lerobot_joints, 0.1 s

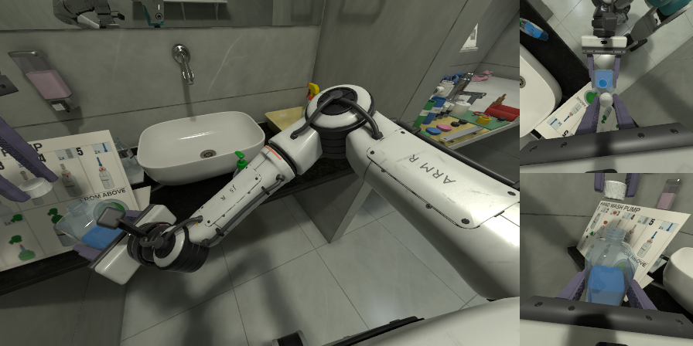R joints 98 -5 -117 105 3 -47 -70, 430 261 109, 52 78 -34, 83 -56 0, 72. L joints 143 48 -121 97 -56 97 107, 427 275 266, 0 -1 -100, -91 41 0, 31. Torso joints 240. Base. Camera 151 -22 459, 72 -19 -67, -26 -97 0
{"right_j1.pos": 97.8, "right_j2.pos": -4.7, "right_j3.pos": -116.7, "right_j4.pos": 104.9, "right_j5.pos": 2.9, "right_j6.pos": -47.2, "right_j7.pos": -69.8, "right_grip.pos": 56, "left_j1.pos": 142.6, "left_j2.pos": 47.8, "left_j3.pos": -121.4, "left_j4.pos": 96.6, "left_j5.pos": -56.0, "left_j6.pos": 96.7, "left_j7.pos": 107.3, "left_grip.pos": 24, "t1.pos": 240.2, "forward.pos": 0.0, "left.pos": 0.0, "turn_left.pos": 0.0}

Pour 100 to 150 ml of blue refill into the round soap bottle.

{"right_j1.pos": 101.1, "right_j2.pos": -3.7, "right_j3.pos": -115.3, "right_j4.pos": 106.4, "right_j5.pos": 6.5, "right_j6.pos": -47.4, "right_j7.pos": -70.3, "right_grip.pos": 48, "left_j1.pos": 140.4, "left_j2.pos": 50.3, "left_j3.pos": -118.2, "left_j4.pos": 91.5, "left_j5.pos": -59.6, "left_j6.pos": 102.0, "left_j7.pos": 77.1, "left_grip.pos": 1, "t1.pos": 239.7, "forward.pos": 0.0, "left.pos": 0.1, "turn_left.pos": 0.0}
